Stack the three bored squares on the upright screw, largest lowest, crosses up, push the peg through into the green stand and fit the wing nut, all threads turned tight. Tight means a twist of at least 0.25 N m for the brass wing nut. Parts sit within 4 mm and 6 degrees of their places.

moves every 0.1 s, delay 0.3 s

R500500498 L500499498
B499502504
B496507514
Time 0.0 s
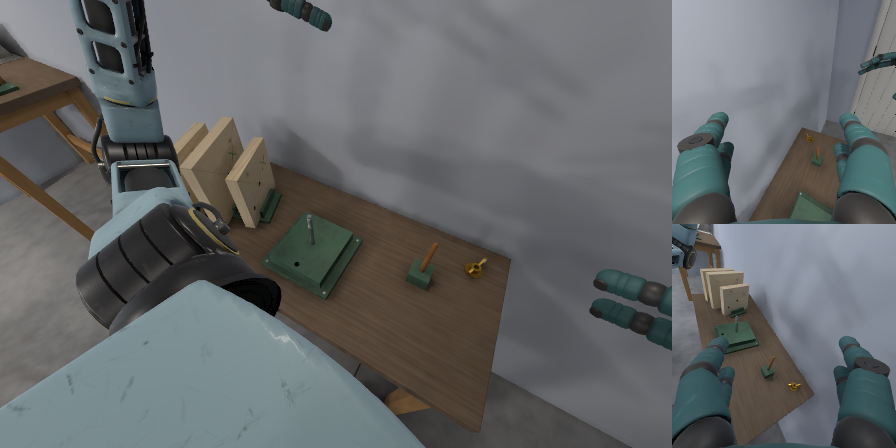C552 R565542274468539586583469546112t519434631i519566631m481566631r481434631e603588199 L497514346594534507501518402111t519566631i519434631m481434631r481566631e423567329 E547552

B493514528
L495500500 B489521541
B485526553
B482531562
B480534569
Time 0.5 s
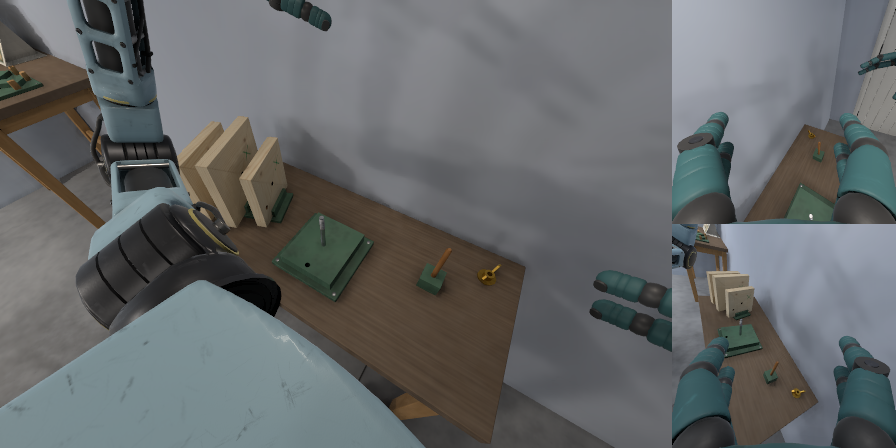C552 R565542274468539586583469546112t519434631i519566631m481566631r481434631e602588197 L497514346594534507501518402111t519566631i519434631m481434631r481566631e425567330 E547552

B479536574
B478537576
B478537574
B479535570
B482531564
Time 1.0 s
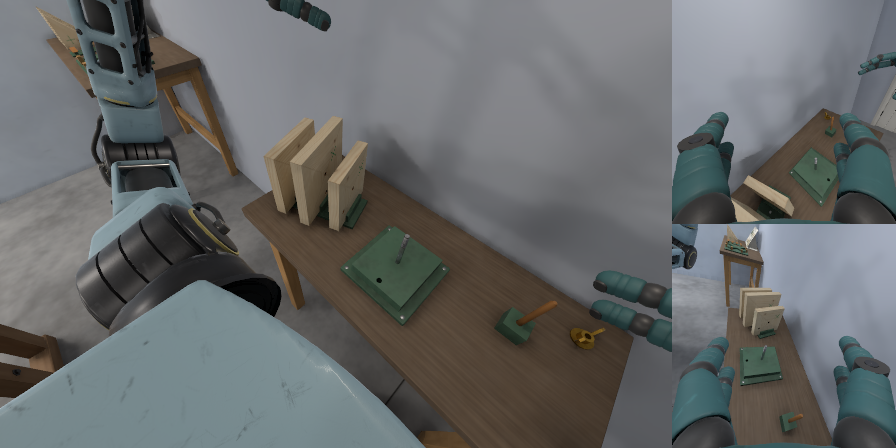C552 R565542274468540586583469546112t519434631i519566631m481566631r481434631e603588198 L497514346594534507501517402111t519566631i519434631m481434631r481566631e423567329 E547552

B485527555
R503500497 B488521543
B491515530
B496508517
hold
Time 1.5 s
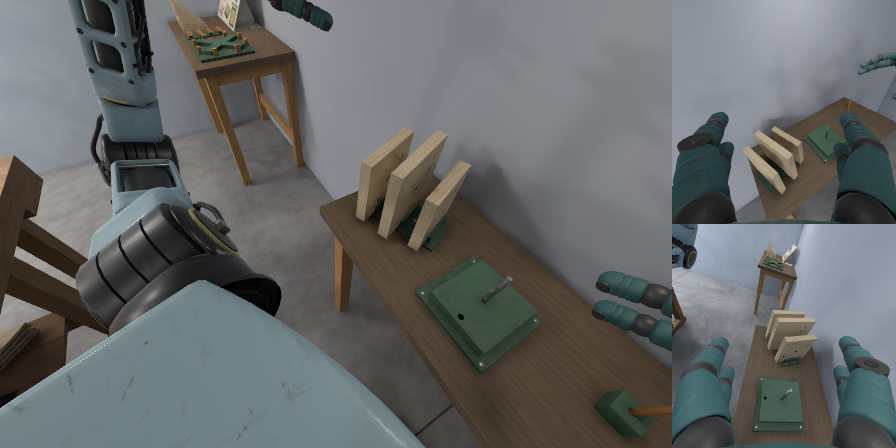C552 R565542273468540586583469546112t519434631i519566631m481566631r481434631e604589198 L497514346594534507501517402111t519566631i519434631m481434631r481566631e424567329 E547552

hold
hold
hold
hold
hold
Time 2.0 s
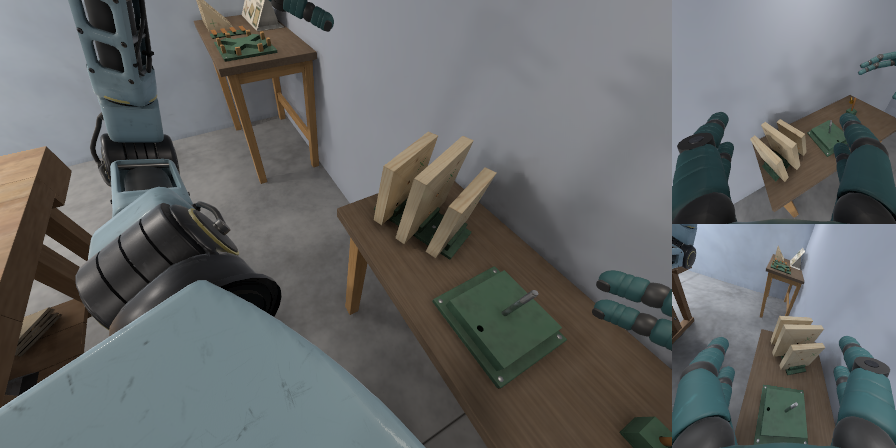C552 R565542274468539586583469546112t519434631i519566631m481566631r481434631e602588198 L497514346594534507501518402111t519566631i519434631m481434631r481566631e423567329 E547552

hold
hold
E498500
E483499
E455499
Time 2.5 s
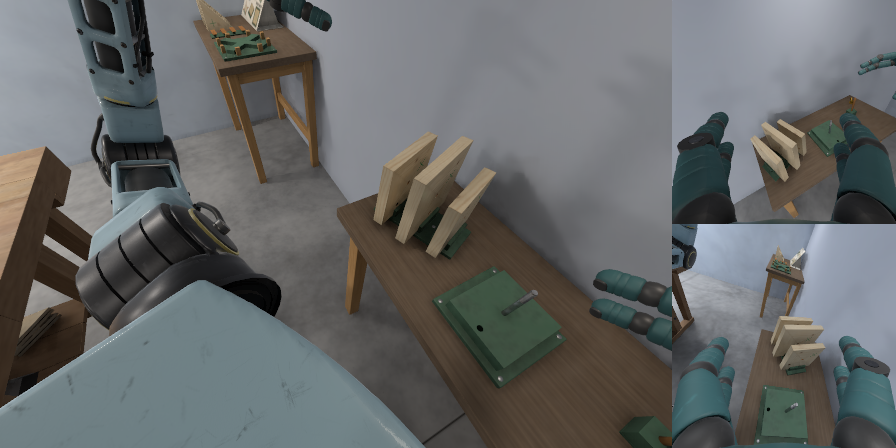C552 R565542274468540586583469546112t519434631i519566631m481566631r481434631e603588199 L497514346594534507501517402111t519566631i519434631m481434631r481566631e423567329 E547552

E420498
E390497
E370496
E366496
E376496
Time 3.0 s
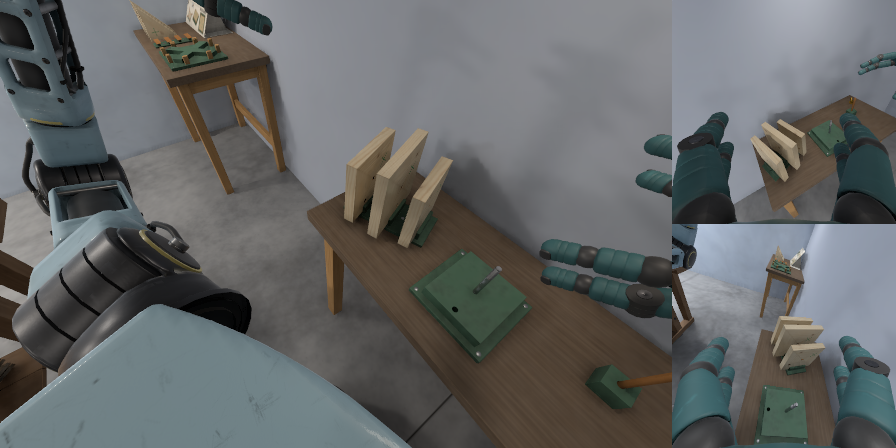C551 R550542290446540574568469567112t519434631i519566631m481566631r481434631e607588227 L465514341588534532528517406111t519566631i519434631m481434631r481566631e399568304 E531551

E401497
E436498
hold
hold
hold
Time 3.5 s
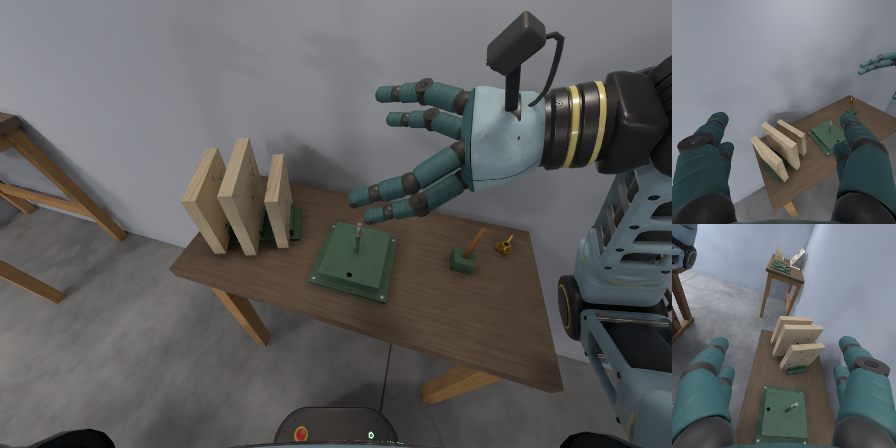C550 R509542307414540532520469593112t519434631i519566631m481566631r481434631e591589286 L410515303556534575575517436111t519566631i519434631m481434631r481566631e374568237 E498550

hold
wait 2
R502502501500499498500t500503500i500497500m500497500r500503500 L505500504498501496500t500497500i500504500m500504500r500496500
R503505504500498496500t500512500i500488500m500488500r500512500 L509501510496502490500t500488500i500512500m500512500r500488500
R504510509500497492500 L515502520491503481500t500488500i500512500m500512500r500488500
R506514513500495488500t500511500i500489500m500489500r500511500 L521504530487503473500t500489500i500511500m500511500r500489500
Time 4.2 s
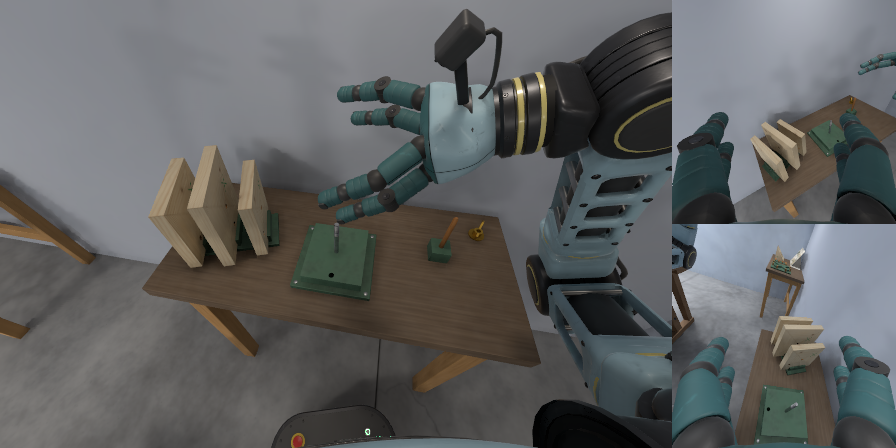C550 R503543307412540526513469594112t519434631i519566631m481566631r481434631e586589293 L405515297551534579579517442111t519566631i519434631m481434631r481566631e374568227 E494550

R508520517500494485500t500511499i500490499m500490499r500510499 L527506539482503464500t500489500i500511500m500511500r500489500
R510523520501493483500t500510500i500489500m500489500r500511500 L530508545479503457500t500489500i500511500m500511500r500489500
R512526521503493482500t500502500i500496500m500496500r500504500 L530509548478502453500t500489500i500511500m500511500r500489500
R513527520505494481500t500507500i500489500m500489500r500511500 L529510548477501451500t500495500i500511500m500511500r500489500
R514528519507494482500t500502500i500498500m500498500r500502500 L525511546477499451500t500497500i500505500m500505500r500495500
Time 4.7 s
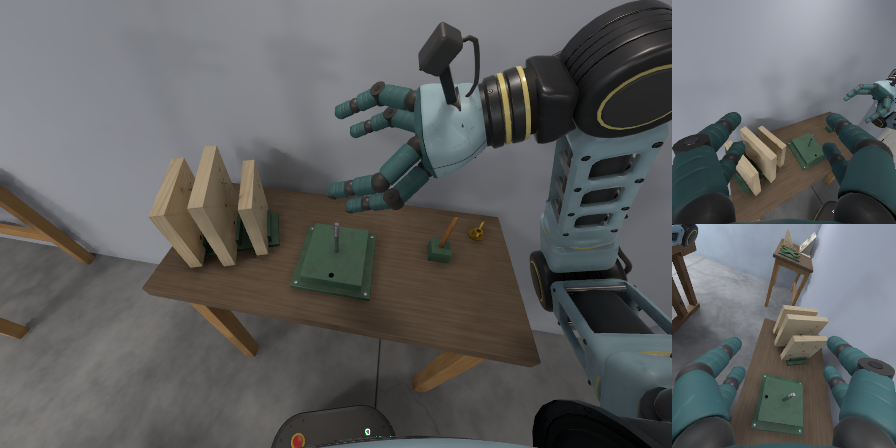C550 R505547311416550521505468595085t519450631i519551631m481551631r481449631e587587293 L411516306562529573578487439085t519550631i519449631m481449631r481551631e374566227 E494550

R515528518508495483500t500507500i500492500m500492500r500508500 L522513543476497451500t500496500i500503500m500503500r500497500e499494499
R516529516508495484500t500499500i500501500m500501500r500499500e515491495 L519515540476495451500t500497500i500504500m500504500r500496500
R517529515509495484500t500499500e520489493 L516517537475493451500t500493499i500511499m500511499r500489499
R518529514509494484500 L514519534475492451500t500498500i500503500m500503500r500497500
R519529513510493485500 L511521531475491452500t500501500i500499500m500499500r500501500
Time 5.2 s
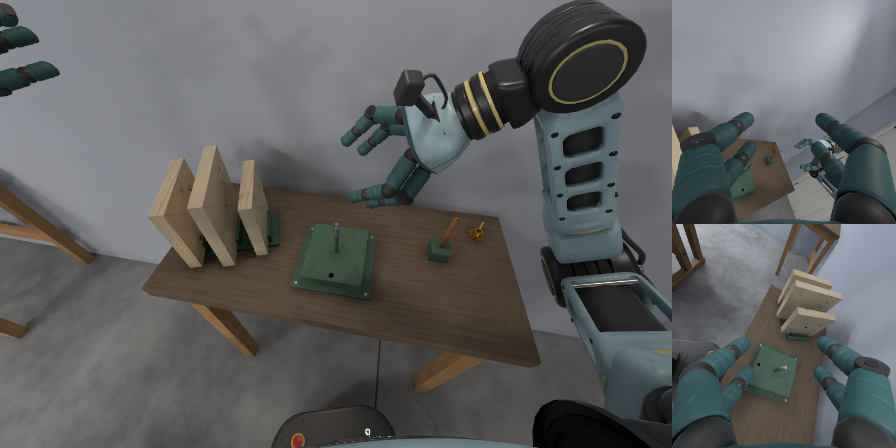C550 R510560321431570518485461591065t519459631i519541631m481541631r481459631e591583293 L423520327575501566541420456061t519539631i519461631m481461631r481539631e373562227 E494550

R520529511510492485500 L509523528475490452500t500502500i500496500m500496500r500504500
R520529510510491485500 L507526525474489453500
R522529508509490485500 L505529522473489454500
R522528507508489485500 L504532519472488454500
R524528505507489485500 L503535516471487455500
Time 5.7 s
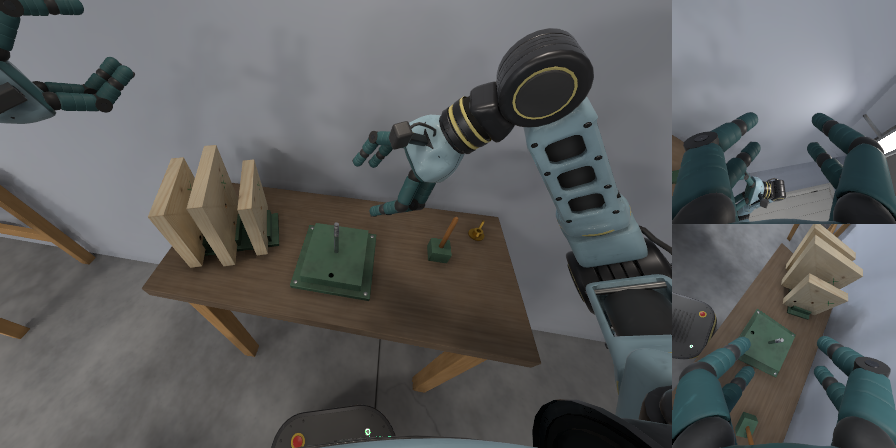C550 R517571326444580522470455584069t519457631i519543631m481543631r481457631e597581290 L427527340562481576486402486056t519537631i519465631m481465631r481535631e373563228 E494550

R524528504507488485500 L502538513469486457500
R525528502506487485500 L501543510467485461500
R525528501506486485500 L502547506464484464500
R526527499505486486500 L503550502461482468500
R526527498505485486500 L504552497458481471500
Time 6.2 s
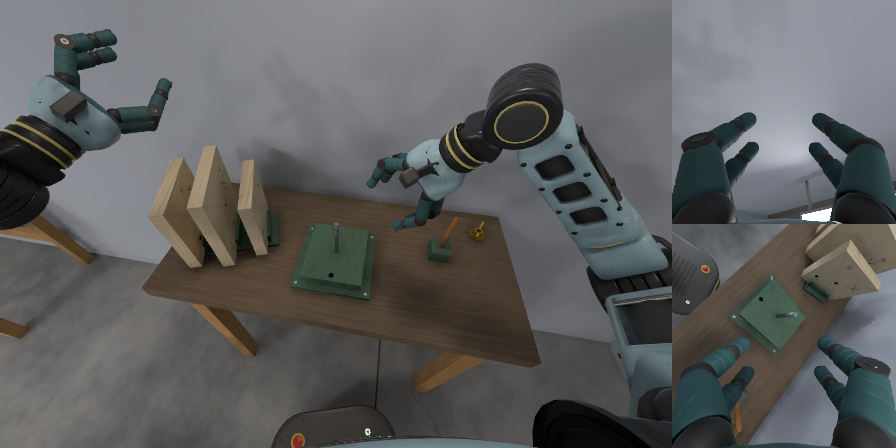C550 R526584330458587525448454572069t519457631i519543631m481543631r481457631e603581285 L428539349534482592428431513057t519537631i519463631m481463631r481537631e373562232 E494550

R527526496504485487500 L505553492455481476500
R527525495505484487500 L505554486453481480500
R528524493505484487500 L505552481452480484500
R528523491506484487500 L505549476452480488500
R527522489507484488500 L504546476455481492500
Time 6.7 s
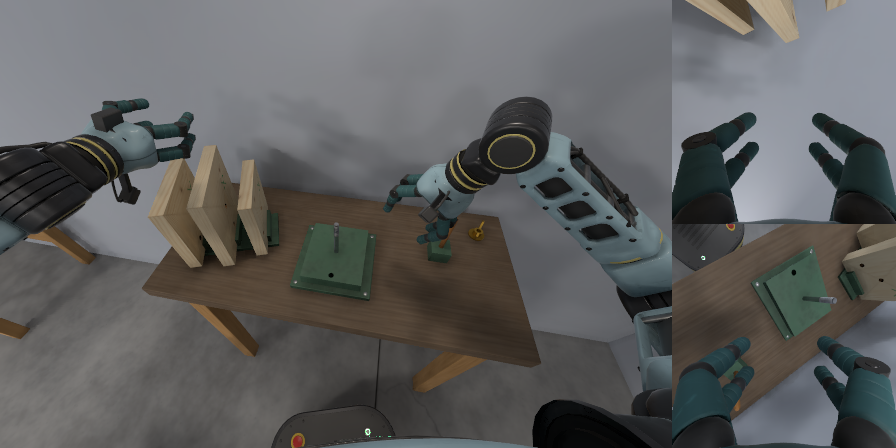C550 R537595330471593524426462556069t519457631i519543631m481543631r481457631e609580279 L427561351509524597403481514057t519537631i519463631m481463631r481537631e375566240 E494550

R526521488509484488500e520484471 L504542478460483495500
R523518488509485489500e518482472 L502535485469487497500
R520514488508486490500 L501529491478490499500
R514510490506489492500 L499521497487494500500
R509506492504493494500 L499514501
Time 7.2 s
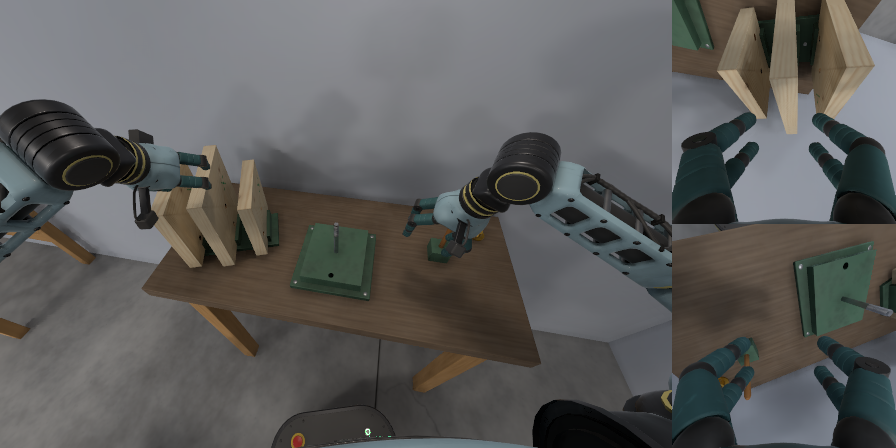C550 R549606326482594529409474531069t519457631i519543631m481543631r481457631e619573266 L429584341495580560401502489057t519537631i519463631m481463631r481537631e383571259 E494550

R505503495503496496500 L499508502
hold
hold
hold
hold
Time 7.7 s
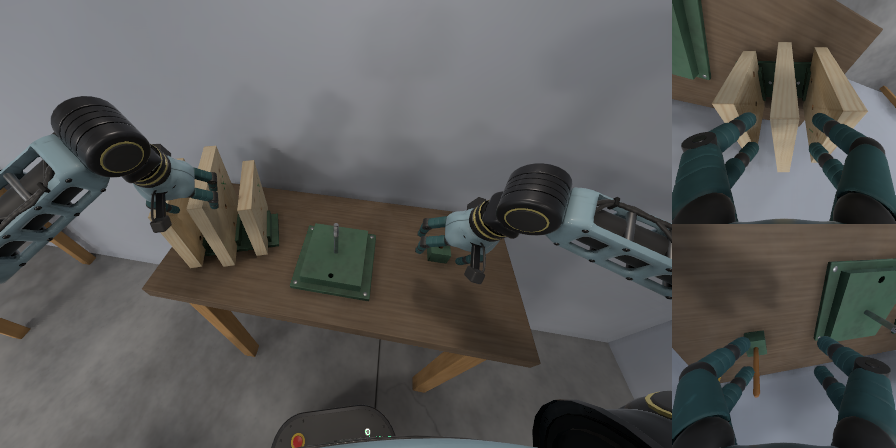C550 R554610324487593534404481518069t519457631i519543631m481543631r481457631e623568261 L429592340492588546402500483057t519537631i519463631m481463631r481537631e385572262 E494550

hold
hold
L499499498
hold
R500499498
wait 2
L500499499
hold
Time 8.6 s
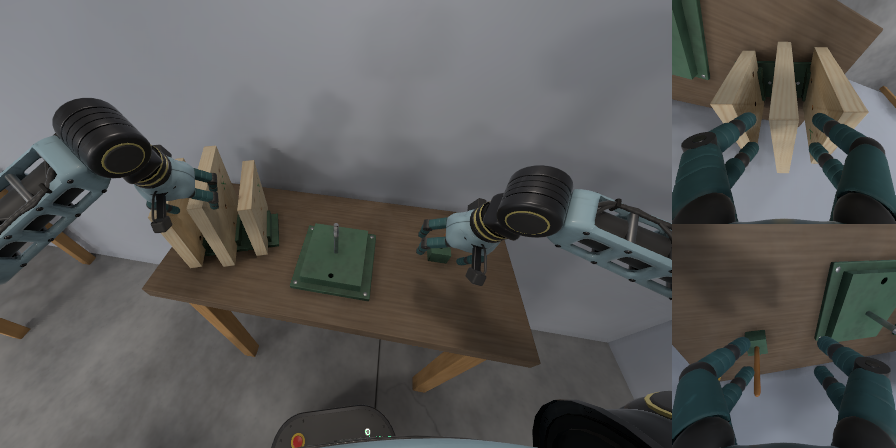C550 R554610324488593534403481517069t519457631i519543631m481543631r481457631e623567260 L429592340492588546402500483057t519537631i519463631m481463631r481537631e385572262 E494550

L500501500t500495500i500505500m500505500r500495500
L499505501
L498512505t500495500i500505500m500505500r500495500
L497519509t500495500i500505500m500505500r500495500
L497525512t500495500i500505500m500505500r500495500
L497528514t500495500i500505500m500505500r500495500
L497526512t500495500i500505500m500505500r500495500
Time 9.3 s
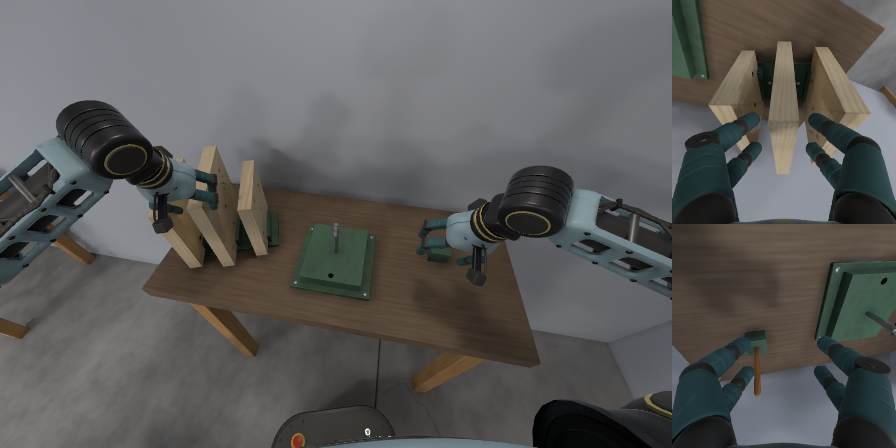C550 R554610323488593534403481517069t519457631i519543631m481543631r481457631e623567260 L428595341492588546402500482047t519532631i519468631m481468631r481532631e386573262 E494550

L498520509t500495500i500505500m500505500r500495500
L498513506t500495500i500505500m500505500r500495500
Lt500495500i500505500m500505500r500495500
Lt500495500i500505500m500505500r500495500
Lt500495500i500506500m500506500r500495500
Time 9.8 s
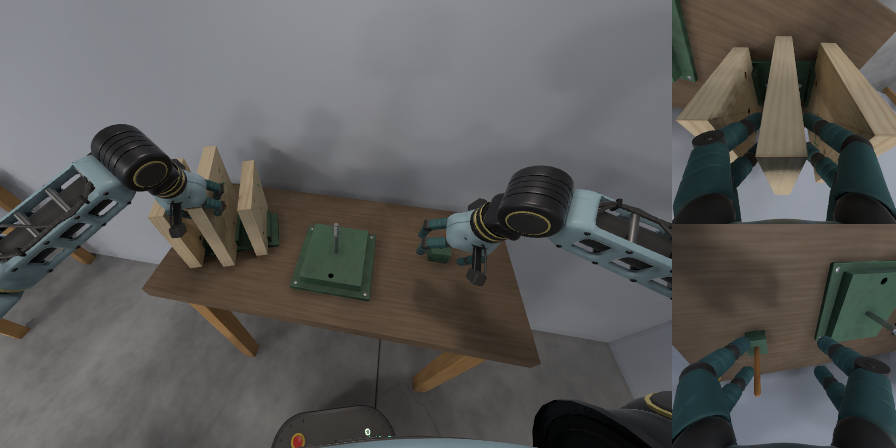C550 R554610323488593534403481517069t519457631i519543631m481543631r481457631e623567260 L427605346492589546402500482033t519524631i519475631m481475631r481525631e387577262 E494550

Lt500501500i500500499m500500499r500495500
Lt500494498i500510497m500510497r500491497
L499499499t500484493i500526489m500526489r500476489
L500496499t500475488i500538479m500539479r500465480
L500489499t500474487i500540476m500540476r500462477
L500479499i500540477m500540477
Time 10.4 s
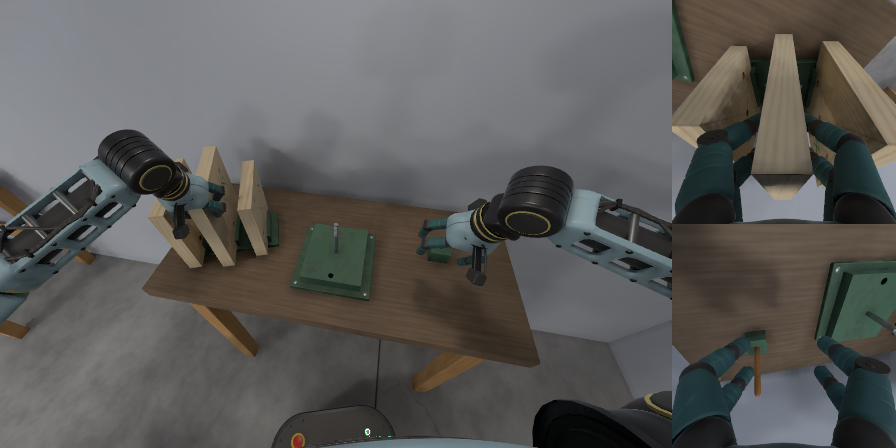C550 R554610323488593534403481517069t519457631i519543631m481543631r481457631e623567260 L427606347492588546402500483024t519519631i519478631m481478631r481519631e387577262 E494550

L500468498501501499500
L499457497501501498500
L496445494502501495500
L493437491503500492500
L489430488506499488500
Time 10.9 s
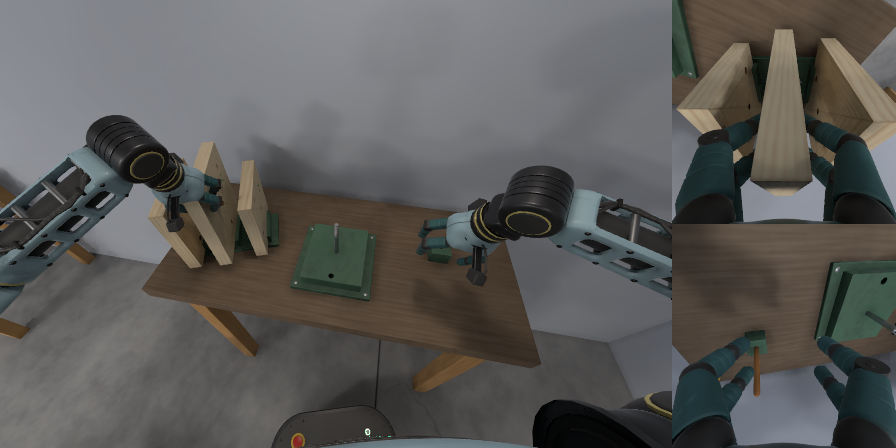C550 R554610323488593534403481517069t519457631i519543631m481543631r481457631e623567260 L427600347493589545401501483023t519518630i519479631m481479631r481519631e388575263 E494550

L486426486508497483500
L486427484509496479500
L490432484510494475500
L499446485510494471500
L510461487508496468500
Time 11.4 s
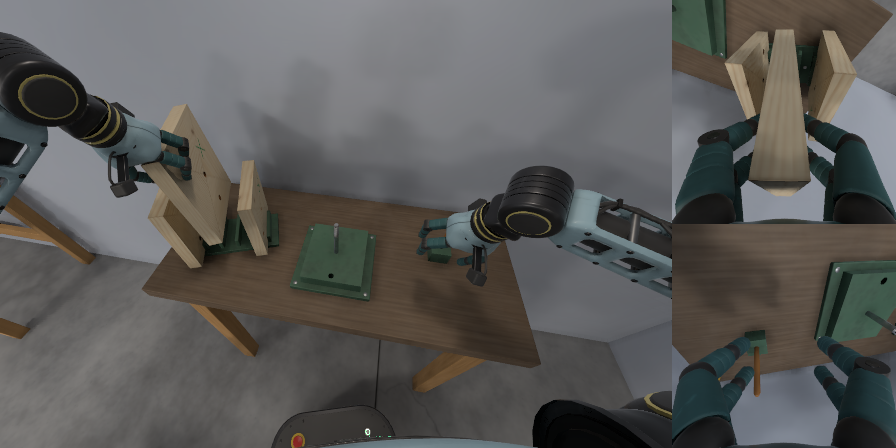C550 R554610323488593534403481517069t519457631i519543631m481543631r481457631e623567260 L423571343508586551404520482023t519518630i519479631m481479631r481519631e384567262 E494550

L523480488505499466500
L533497489502503464500
L543513490500507463500
L550525490499510464500
L555534489500513464500
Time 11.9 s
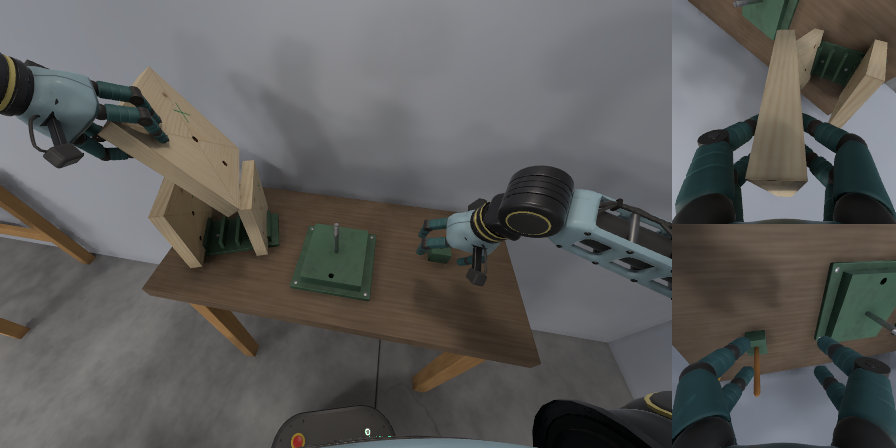C550 R554610323488593534403481517069t519457631i519543631m481543631r481457631e623567260 L427557339536573558420556480023t519518630i519479631m481479631r481519631e381567257 E494550

L558541487501514465500t500476489m500540476
L560547486503514466500
L560551485505513466500
L560554485506511467500
L559556484507508468500
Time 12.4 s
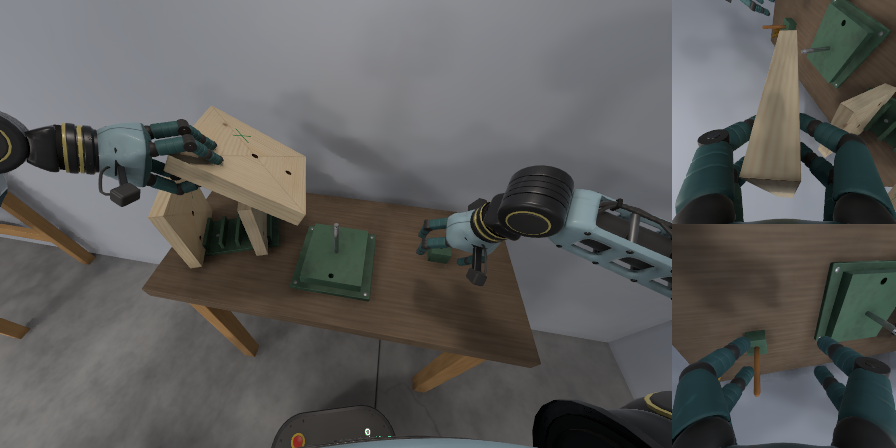C550 R554610323488593534403481517069t519457631i519543631m481543631r481457631e623567260 L452571334578543546457590490023t519518629i519478631m481479631r481518631e385588248 E494550

L555556485507505470500
L547554486506502474500
L537548489505501480500t500477490i500541475m500541475
L525541492504500486500
L515531494
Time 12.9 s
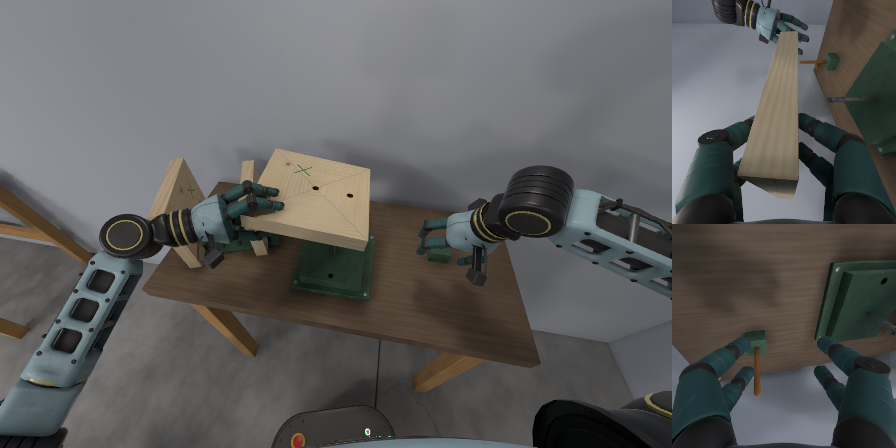C550 R554610323488593534403481517069t519457631i519543631m481543631r481457631e623567260 L473591329592506538494600500023t519517629i519478631m481479631r481518630e401608239 E494550

L507521496
L502512497
L500505498501500498500
hold
hold
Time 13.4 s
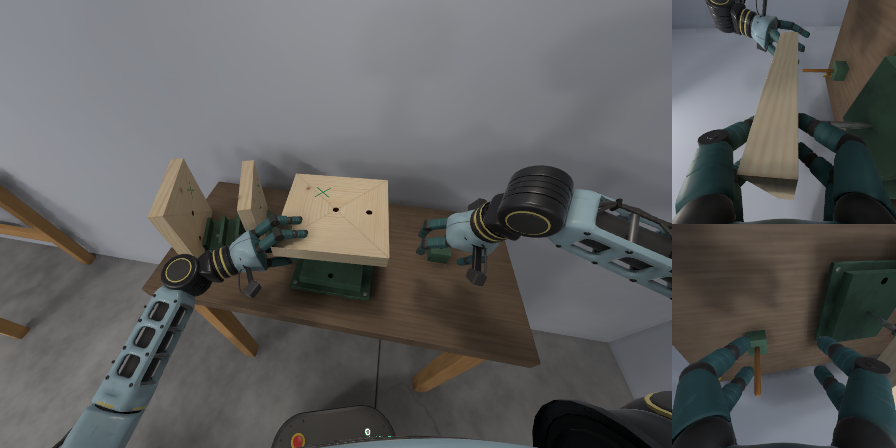C550 R554610323488593534403481517069t519457631i519543631m481543631r481457631e623567260 L482606327592491538508600503023t519518629i519478631m481479631r481518630e416618231 E494550

L500498499
hold
hold
hold
L499497498
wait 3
L500499499502500498500
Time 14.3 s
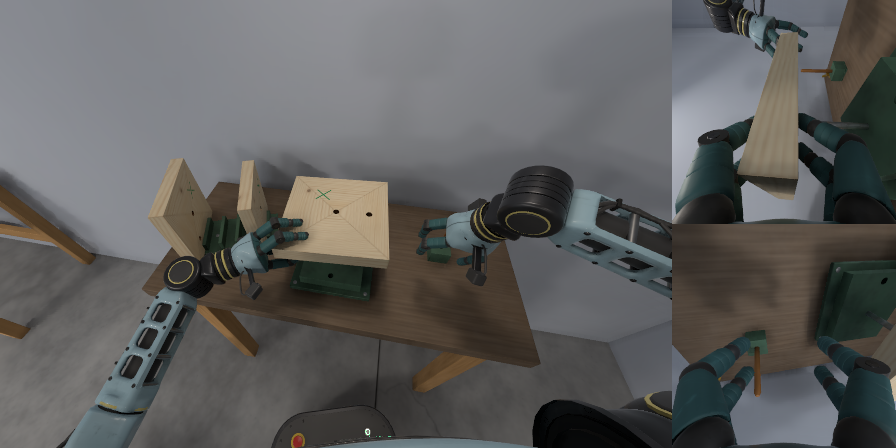C550 R554610323488593534403481517069t519457631i519543631m481543631r481457631e623567260 L482607327592491538509600503023t519517629i519478631m481479631r481518630e416618231 E494550

L500501499503499498500
L500504499t499478491m500541474r500464478
L500506499503499498500
L500506499
L500505499
L500505499502500499500
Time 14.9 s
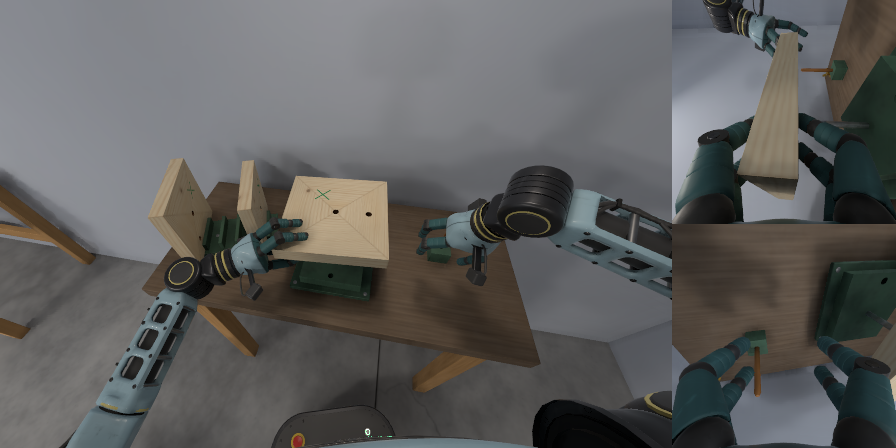C550 R554610323488593534403481517069t519457631i519543631m481543631r481457631e623567260 L482608327592490538509600504023t519518629i519478631m481479631r481518630e417618231 E494550

L500505499
L500505499
L500505499502500498500
L500505499
hold
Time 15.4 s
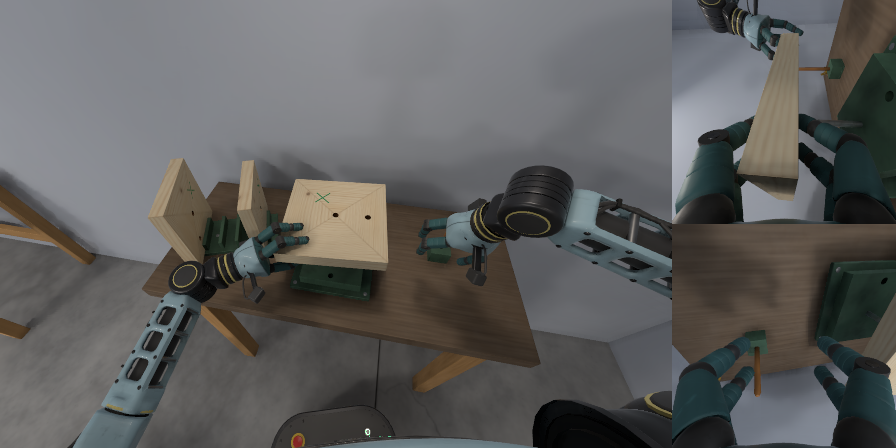C550 R554610323488593534403481517069t519457631i519543631m481543631r481457631e623567260 L482611327592490539509599506023t518518629i519478631m481479631r481518630e419619231 E494550

L499501498
hold
hold
L500498499
L500498499
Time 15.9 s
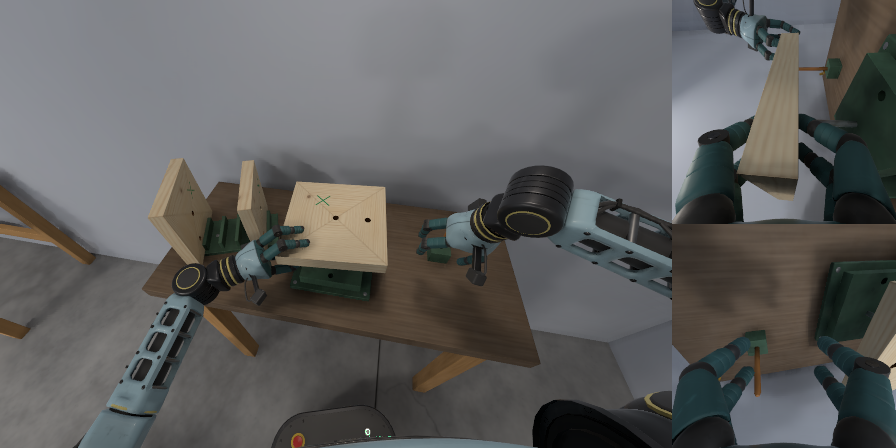C550 R554610323488593534403481517069t519457631i519543631m481543631r481457631e623567260 L482613328592489538509599506023t518518629i519478631m481479631r481518630e420619230 E494550

hold
L500500499
L500504498
L500511498
L500519498
L500525499500500499500
L500529499
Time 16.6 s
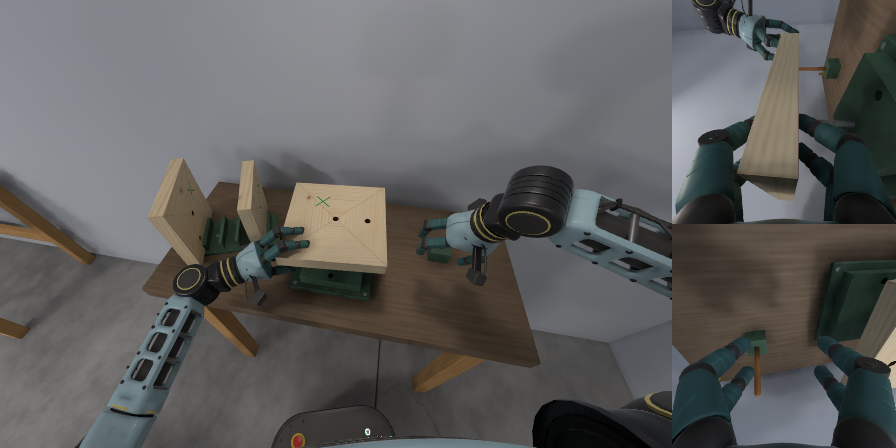C550 R554610323488593534403481517069t519457631i519543631m481543631r481457631e623567260 L482614327592489539509599506023t518518629i519478631m481479631r481518630e420619230 E494550

L499527499i500541474m500541473r500464479
L499521498
L500513499
hold
L500501499t500479492r500464480
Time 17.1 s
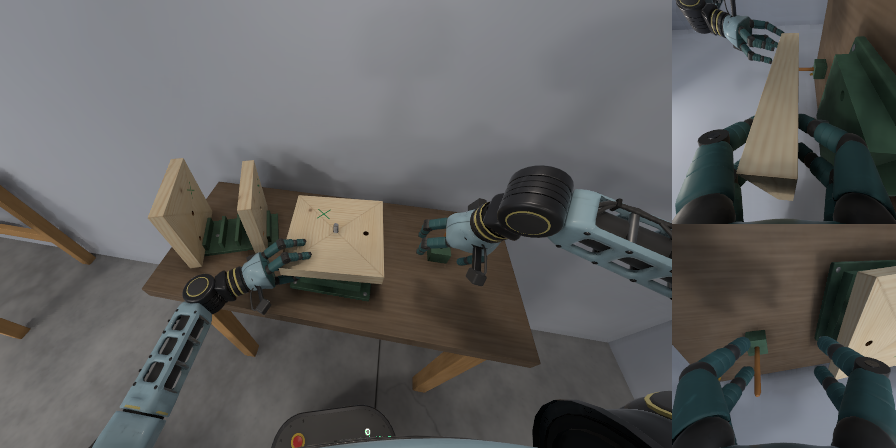C550 R554610323488593534403481517069t519457631i519543631m481543631r481457631e623567260 L482625327592490539509599505023t518518629i519478631m481479631r481518630e423620231 E494550

hold
hold
L498498498499500502500t500483494i500533483m500533482r500472486
L497498497498500505500t500494499i500512496m500512496r500490497
L496498495496500509500t500501500i500499500m500499500r500501500
L495499494495500512500t500503500i500497500m500497500r500503500e476493497
